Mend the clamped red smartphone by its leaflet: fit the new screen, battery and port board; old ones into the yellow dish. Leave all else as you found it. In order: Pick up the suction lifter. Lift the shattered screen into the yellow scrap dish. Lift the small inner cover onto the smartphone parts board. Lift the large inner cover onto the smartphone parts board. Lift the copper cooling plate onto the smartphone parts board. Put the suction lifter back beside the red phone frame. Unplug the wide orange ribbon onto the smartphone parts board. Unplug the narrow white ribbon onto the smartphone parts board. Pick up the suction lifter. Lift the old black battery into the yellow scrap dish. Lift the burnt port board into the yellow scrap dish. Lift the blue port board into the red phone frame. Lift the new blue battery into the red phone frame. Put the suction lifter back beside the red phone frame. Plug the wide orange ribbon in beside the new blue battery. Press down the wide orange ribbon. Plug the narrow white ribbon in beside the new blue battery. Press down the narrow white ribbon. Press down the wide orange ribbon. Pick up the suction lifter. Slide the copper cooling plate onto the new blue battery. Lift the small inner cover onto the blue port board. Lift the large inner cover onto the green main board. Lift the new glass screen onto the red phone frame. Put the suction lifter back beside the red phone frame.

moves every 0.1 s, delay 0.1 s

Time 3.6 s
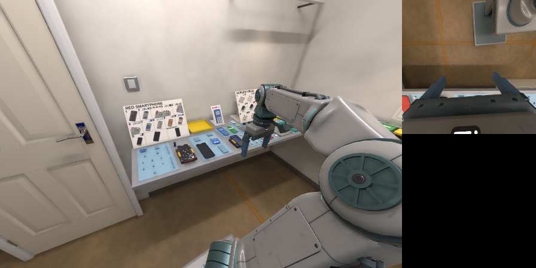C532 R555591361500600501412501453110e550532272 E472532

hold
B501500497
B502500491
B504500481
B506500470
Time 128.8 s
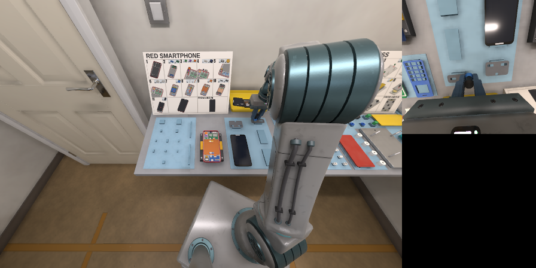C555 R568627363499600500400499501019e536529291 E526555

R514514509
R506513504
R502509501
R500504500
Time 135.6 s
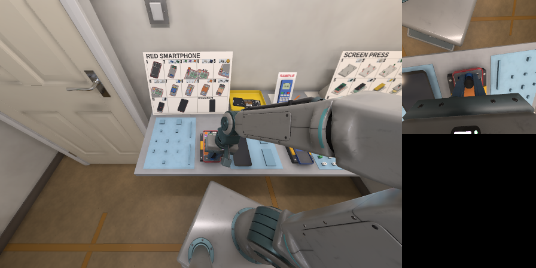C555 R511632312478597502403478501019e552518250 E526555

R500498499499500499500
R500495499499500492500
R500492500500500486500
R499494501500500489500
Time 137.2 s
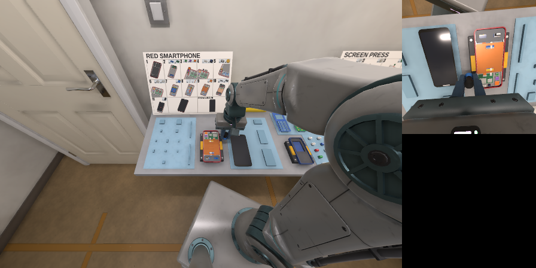C555 R528627337495600500400495501019e539519262 E526555

R532501547e477514538
R529502543500500498500
R525504537500500497500
R519509527
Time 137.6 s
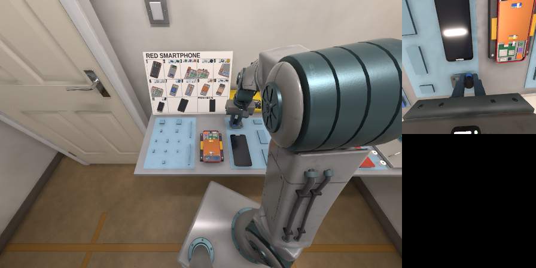C555 R541627355499600500400499501019e530525277 E526555

R512514518501500499500
R506513509
R502510503
R500505500
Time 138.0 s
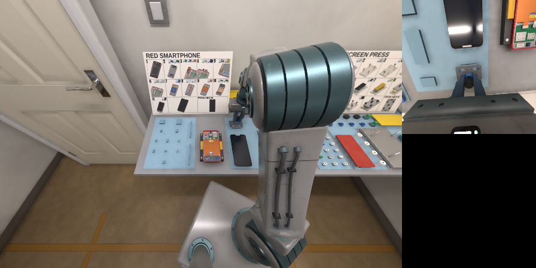C555 R546632362501600500400501501019e528529287 E526555

hold
hold
hold
R500505500
R500509500
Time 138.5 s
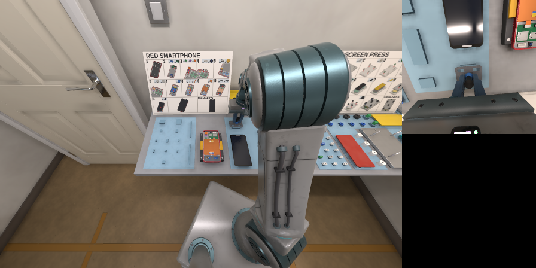C555 R545633362501600500400500501019e528529288 E526555

R500509500
R500505500
R500504500
R500504500
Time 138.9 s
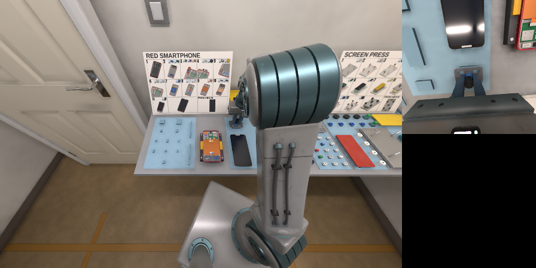C555 R545636362501600500400501501019e527530289 E526555

hold
R500503500500499500500
hold
hold
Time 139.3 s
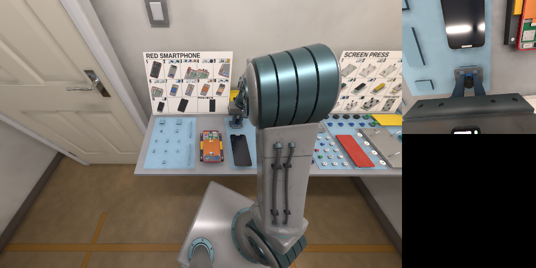C555 R545636362501600501400501500019e527530290 E526555

R500501499
R500500499
R500498499
R500496500
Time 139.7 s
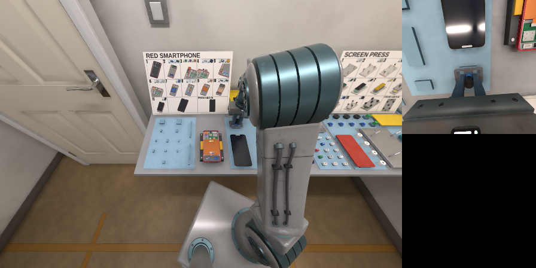C555 R545636362501600501400501500019e527530289 E526555

R499489500
R496483498
R484479490
R469479481
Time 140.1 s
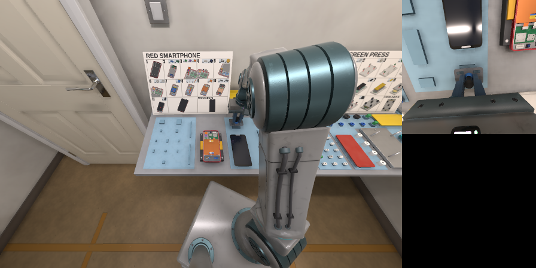C555 R544631361500600501400500500019e528529287 E526555

R457486474
R452494471
R454499473e496493476
R459499476e496495481
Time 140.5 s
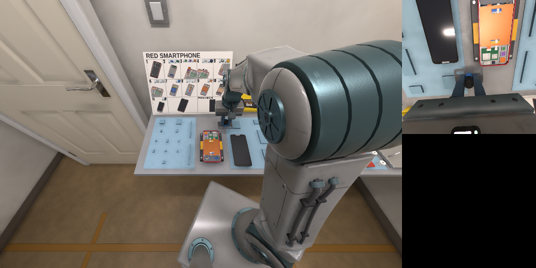C555 R526626351501600501400501500019e528524275 E526555

R467500480
R474500484
R483501490
R491502495
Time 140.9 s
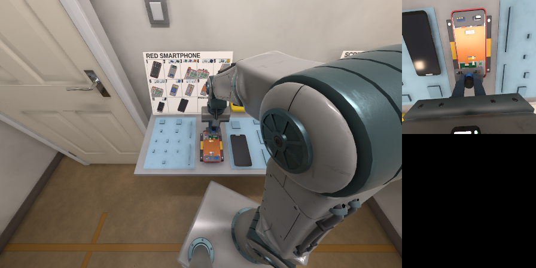C555 R513626343500600501400500500019e527523269 E526555

R496502498
hold
hold
hold
R501505500
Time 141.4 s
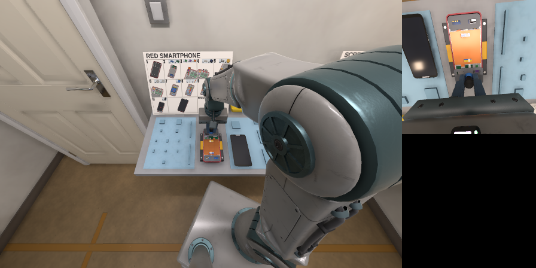C555 R511627342500600501400500500019e527522268 E526555

R501511500
R500512500
R500509499
R500505500
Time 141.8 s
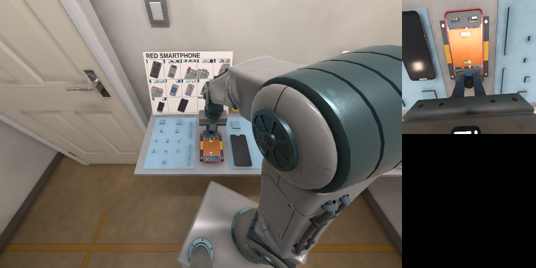C555 R511630342500600500400500500019e525523270 E526555

R500504500
R500503500
R501502500
R501503500
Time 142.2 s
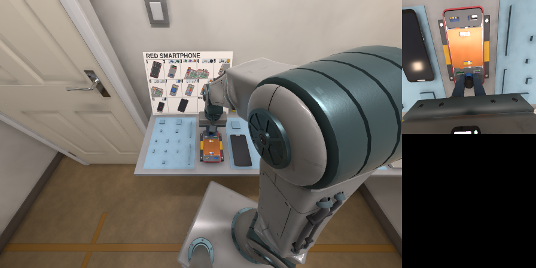C555 R511632342500600501400500500019e524524270 E526555

R500504500
hold
hold
R500504500500500504500
R500504500500500508500
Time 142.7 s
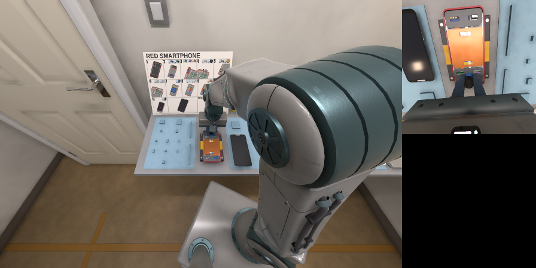C555 R511632342500600501400500500019e524524271 E526555

R500503500500500511500
R500503500500500511500
R500503500500500511500
R500503500500500510500
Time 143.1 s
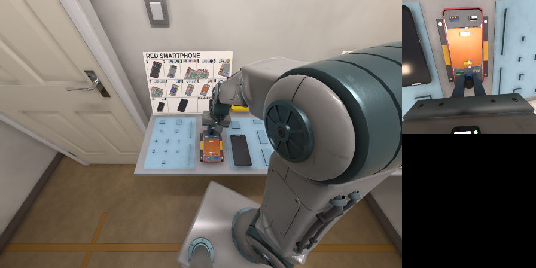C555 R511632342485599501401485500019e529523271 E526555

R500503500500500506500
R500503500500500502500
hold
hold
hold
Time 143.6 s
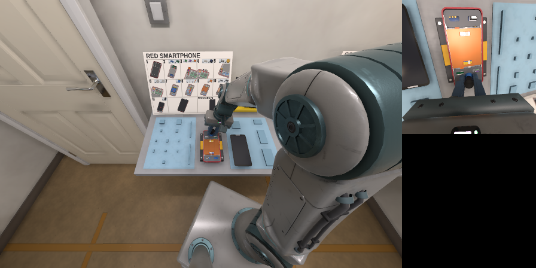C555 R512632342478598501402478500019e531522271 E526555

R500503500
R500501500
R500498500500500499500
R500495499500500492500
R499491499500500486500
R499493500500500489500
hold
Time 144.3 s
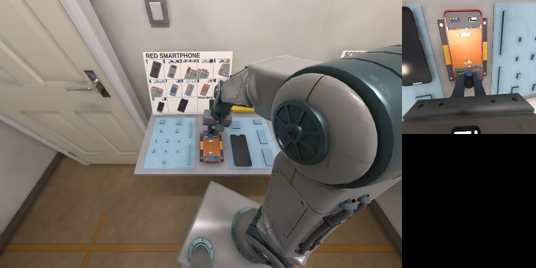C555 R511630342488599501401488500019e530522269 E526555

hold
hold
hold
hold
R504497497
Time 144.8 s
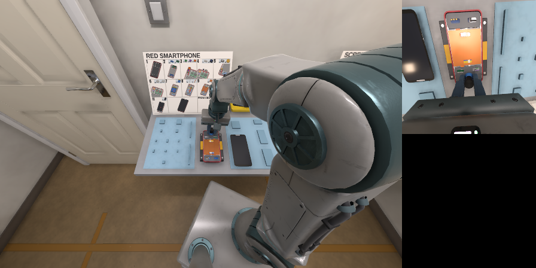C555 R511629342491600501400491500019e529522269 E526555

R510494493500500499500
R523495486500501498500
R535498479500501497500
R546499474500500497500
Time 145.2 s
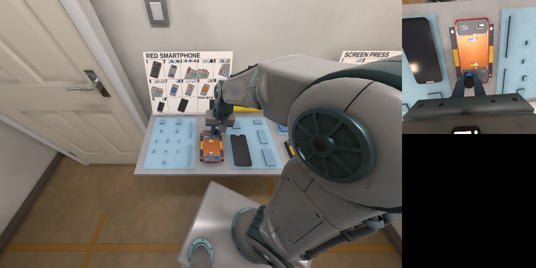C555 R518627338493600501400493501019e533521266 E526555

R549500471499500496500
R546501472499500496500
R541502476499500496500
R532506481500500497500
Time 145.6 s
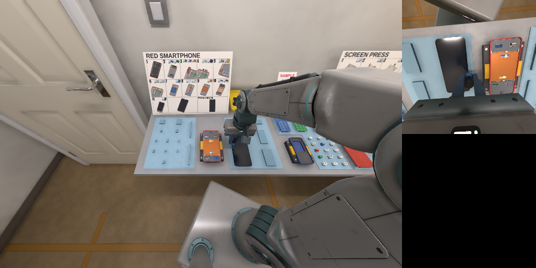C555 R537628326498600501400498501019e546518256 E526555

R522510487
R512511493
R505509498
R500506500500500499500
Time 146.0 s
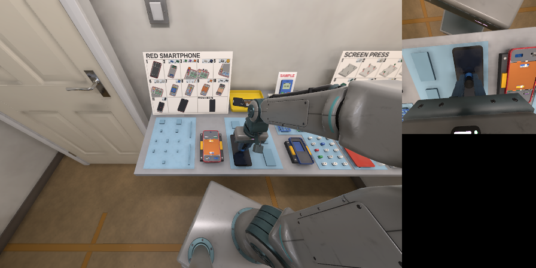C555 R545631322500600501400500501019e550518252 E526555

hold
R500500500
hold
R500500500
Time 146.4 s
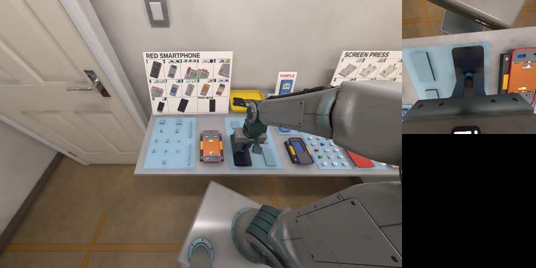C555 R545632322500600501400500501019e549518253 E526555

R499505498
R498509497
R499508498
R499505500
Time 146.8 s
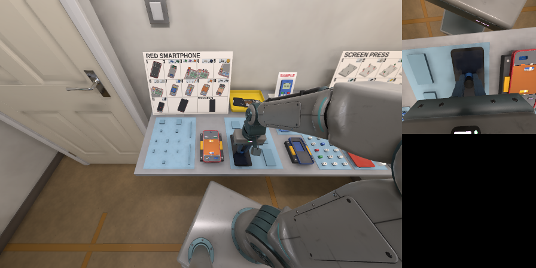C555 R544635321500600501400500501019e548518254 E526555

R500504500
R500505500
hold
hold
